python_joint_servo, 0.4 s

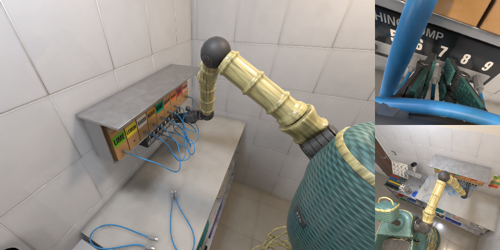R joints 127 18 -41 113 -30 63 -150, 691 -707 250, 88 -29 -38, -32 -95 0, 16. Torso joints 782. Base. Camera 502 318 919, 10 -81 -57, -99 -10 -2
arm.servo_j([2.222, 0.306, -0.721, 1.978, -0.527, 1.102, -2.621])
arm.gripper.move(0.016)
torso.move(0.782)
base.move(0.000, 0.000, 0.000)

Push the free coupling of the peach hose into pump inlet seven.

arm.servo_j([2.198, 0.309, -0.701, 1.915, -0.502, 1.082, -2.617])
arm.gripper.move(0.000)
base.move(0.000, 0.000, -0.001)
